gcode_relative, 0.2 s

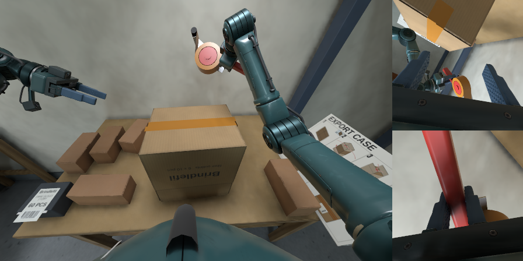R 688 -192 451, 76 -23 -61, -41 55 -73, 22. L 517 281 407, 5 -86 -50, 93 22 -28, 80. Base. Head -4 41. Camera 114 -6 601, 75 -5 -66, -7 -100 0

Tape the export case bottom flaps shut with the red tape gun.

T1 G91 G1 X1.6 Y-27.4 Z-44.5 A8.2 B4.1 C-7.9 S0.0
